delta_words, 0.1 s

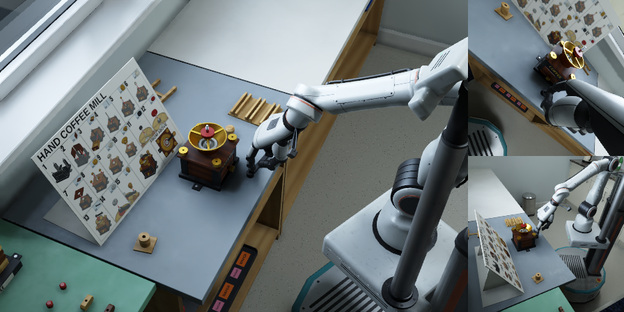R 127 1331 1160, 32 95 5, -87 27 42, 0, tips 46 111 134, 41 156 172, 7 58 91, -14 53 83, -31 53 77. Base. Camera 1389, 0 74 67, 100 1 0

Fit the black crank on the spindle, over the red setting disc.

R down 2 tipaway 0t500500500i500500500m500500500r500500500l500500500 B500500500
